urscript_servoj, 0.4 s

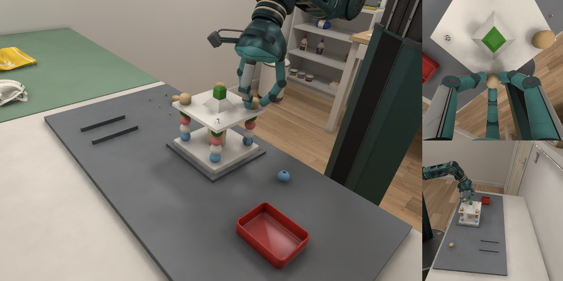R joints -43 0 110 11 -71 164, 330 259 156, 0 0 -100, -52 -86 0, 25, tips 0 -21 152, 18 10 152, -18 10 152. Torso joints 836. Base. Camera 425 835 429, -1 -83 -56, -100 -2 5
servoj([-0.7508, -0.0043, 1.9261, 0.1848, -1.2451, 2.8670])
rq_move(211)
set_thumb([0.000, -0.021, 0.152])
set_index([0.018, 0.010, 0.152])
set_middle([-0.018, 0.010, 0.152])
set_torso([0.836])
set_base([0.000, 0.000, 0.0000])

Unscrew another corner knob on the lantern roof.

servoj([-0.7023, 0.0148, 1.9041, 0.3531, -1.3160, 2.6125])
rq_move(245)
set_thumb([0.000, -0.010, 0.147])
set_index([0.002, 0.001, 0.144])
set_middle([-0.003, 0.002, 0.144])
set_base([0.000, 0.000, 0.0002])
